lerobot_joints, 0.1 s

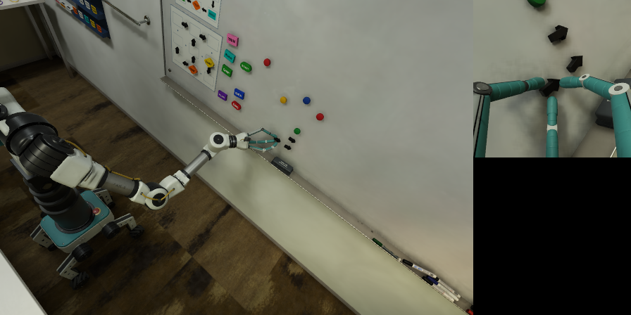R joints 39 33 -13 73 -40 -41 -136, 831 -619 973, 79 -61 -2, -31 -36 -88, 24, tips 0 -18 200, 16 9 199, -15 9 199. Torso joints 254. Base. Camera 22 -830 1819, 55 26 -79, 63 -76 19
{"j1.pos": 39.0, "j2.pos": 33.5, "j3.pos": -13.2, "j4.pos": 73.0, "j5.pos": -40.1, "j6.pos": -40.6, "j7.pos": -135.8, "grip.pos": 14, "thumb_x.pos": 0.0, "thumb_y.pos": -18.3, "thumb_z.pos": 199.8, "index_x.pos": 16.0, "index_y.pos": 9.4, "index_z.pos": 199.3, "middle_x.pos": -15.5, "middle_y.pos": 9.1, "middle_z.pos": 199.5, "t1.pos": 254.4, "forward.pos": 0.0, "left.pos": 0.0, "turn_left.pos": 0.0}

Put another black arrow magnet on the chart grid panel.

{"j1.pos": 40.2, "j2.pos": 33.2, "j3.pos": -13.6, "j4.pos": 71.0, "j5.pos": -40.6, "j6.pos": -39.6, "j7.pos": -135.2, "grip.pos": 14, "thumb_x.pos": 0.0, "thumb_y.pos": -18.8, "thumb_z.pos": 199.6, "index_x.pos": 15.8, "index_y.pos": 9.6, "index_z.pos": 199.4, "middle_x.pos": -15.7, "middle_y.pos": 9.4, "middle_z.pos": 199.6, "t1.pos": 254.4, "forward.pos": 0.0, "left.pos": 0.0, "turn_left.pos": 0.0}
